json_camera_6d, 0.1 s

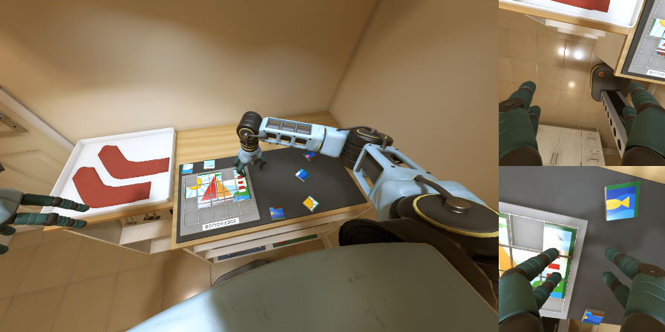R 1 9 676, 0 57 82, 91 -33 23, 57, tips 19 -37 131, 19 37 131, -19 36 131, -19 -37 131. L -421 125 338, 0 58 82, 93 -30 21, 112, tips 19 66 131, 19 -66 131, -19 -66 131, -19 66 131. Base. Camera 631, 0 -58 -82
{"right": {"position": [0.001, 0.009, 0.676], "rotation": [-0.407, -0.748, 0.524, 0.914, -0.332, 0.235], "gripper": 0.057, "thumb": [0.019, -0.037, 0.131], "index": [0.019, 0.037, 0.131], "middle": [-0.019, 0.036, 0.131], "ring": [-0.019, -0.037, 0.131]}, "left": {"position": [-0.421, 0.125, 0.338], "rotation": [-0.369, -0.759, 0.537, 0.930, -0.300, 0.214], "gripper": 0.112, "thumb": [0.019, 0.066, 0.131], "index": [0.019, -0.066, 0.131], "middle": [-0.019, -0.066, 0.131], "ring": [-0.019, 0.066, 0.131]}, "base": [0.000, 0.000, 0.000]}

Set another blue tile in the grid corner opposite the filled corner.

{"right": {"position": [0.009, -0.018, 0.696], "rotation": [0.079, -0.815, 0.573, 0.997, 0.064, -0.046], "gripper": 0.058, "thumb": [0.019, -0.037, 0.131], "index": [0.019, 0.037, 0.131], "middle": [-0.019, 0.037, 0.131], "ring": [-0.019, -0.037, 0.131]}, "left": {"position": [-0.421, 0.125, 0.338], "rotation": [-0.369, -0.758, 0.538, 0.930, -0.301, 0.213], "gripper": 0.112, "thumb": [0.019, 0.066, 0.131], "index": [0.019, -0.066, 0.131], "middle": [-0.019, -0.066, 0.131], "ring": [-0.019, 0.066, 0.131]}, "base": [0.000, 0.000, 0.000]}
